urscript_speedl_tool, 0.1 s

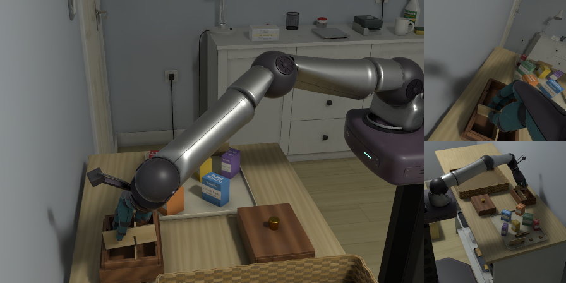R -191 625 828, -33 94 -4, -13 -1 99, 0, tips 15 39 124, 24 54 125, 6 54 125, -10 42 56, -22 41 51. Base. Camera 725, 0 45 90, 100 0 0

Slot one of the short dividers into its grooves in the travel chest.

speedl(in_tool([0.013, -0.005, 0.009, 0.00, 0.00, 0.00]), a=5)
rq_move(255)
set_thumb([0.000, 0.000, 0.000])
set_index([0.000, 0.000, 0.000])
set_middle([0.000, 0.000, 0.000])
set_ring([0.000, 0.000, 0.000])
set_little([0.000, 0.000, 0.000])
set_base([0.000, 0.000, 0.00])
